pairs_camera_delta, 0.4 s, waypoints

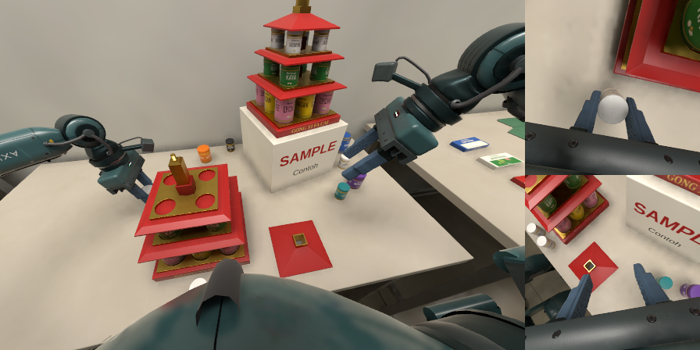R 175 -26 348, -47 51 72, 34 -65 68, 60. L -323 53 500, 21 68 71, 18 68 -71, 35. Base. Head -10 44. Camera 1198, 0 -72 -69

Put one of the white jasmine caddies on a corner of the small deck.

R: position x=+0 y=+0 z=+0 | L: position x=+35 y=-60 z=-136 grip=-11 | base forward=+0 left=+0 turn_left=+0.0
